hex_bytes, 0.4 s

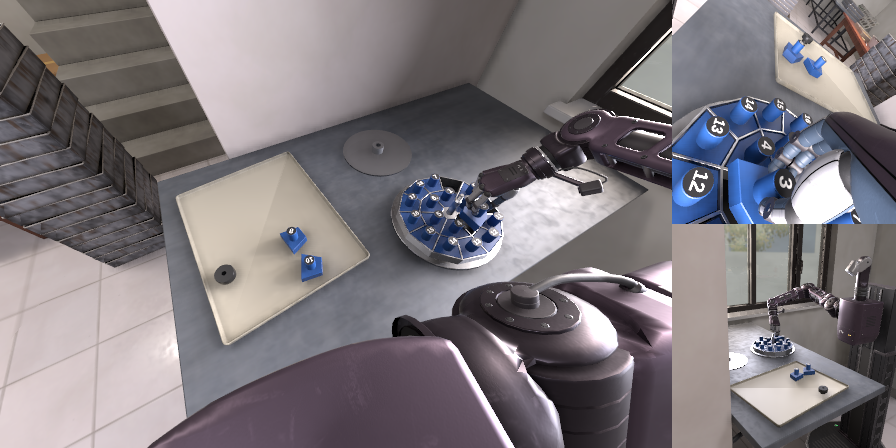R 332 415 307, 0 100 0, -100 0 -9, 18, tips 12 22 104, 20 53 105, 5 53 106, -8 35 50, -18 34 45. Base. Head -20 57. Camera 509, 0 84 54, 100 0 0

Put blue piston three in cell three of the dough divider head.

80580285E7E179C840F3980E7FE809800800800800800800800800800800800800800800800800800
